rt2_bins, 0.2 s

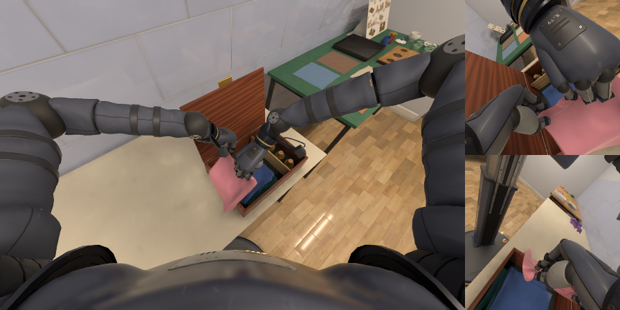R 372 -53 179, -5 5 -100, -63 78 7, 0, tips 14 36 126, 22 51 126, 4 51 126, -13 50 123, -28 49 110. L 469 22 177, -6 6 -100, -63 77 8, 0, tips 16 -37 125, 24 -51 126, 3 -51 126, -12 -48 122, -27 -49 109. Base. Head 0 57. Camera 120 0 708, 54 0 -84, 0 -100 0

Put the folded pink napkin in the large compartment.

0 139 115 116 133 131 128 255 128 128 128 128 128 128 128 128 128 128 128 128 128 128 128 139 115 116 133 131 128 255 128 128 128 128 128 128 128 128 128 128 128 128 128 128 128 128 128 128 128 128
